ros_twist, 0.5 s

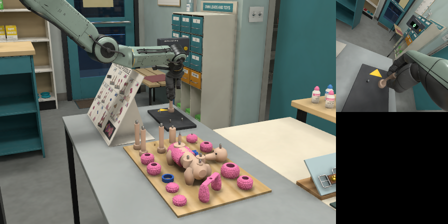R 704 314 875, 2 5 -100, 27 96 5, 8, tips 20 42 148, 31 69 150, 7 68 149, -14 51 67. Camera 206 -1209 1327, 29 90 -32, 95 -30 0

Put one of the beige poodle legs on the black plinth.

twist: {linear: {x: 0.000, y: 0.002, z: -0.014}, angular: {x: 0.00, y: 0.00, z: 0.00}}
gripper: {position: 0.000}
thumb: {thumb_x: 0.000, thumb_y: 0.000, thumb_z: 0.000}
index: {index_x: 0.000, index_y: 0.000, index_z: 0.000}
middle: {middle_x: 0.000, middle_y: 0.000, middle_z: 0.000}
ring: {ring_x: 0.000, ring_y: 0.000, ring_z: 0.000}
